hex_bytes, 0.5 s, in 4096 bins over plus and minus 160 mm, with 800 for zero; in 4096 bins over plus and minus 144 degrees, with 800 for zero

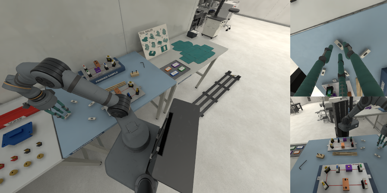R -562 614 295, 0 100 -1, -90 0 44, 41. Base. Camera 665, 0 81 58, 100 0 0

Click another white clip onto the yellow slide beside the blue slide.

8037FB880800800800AE8800800800
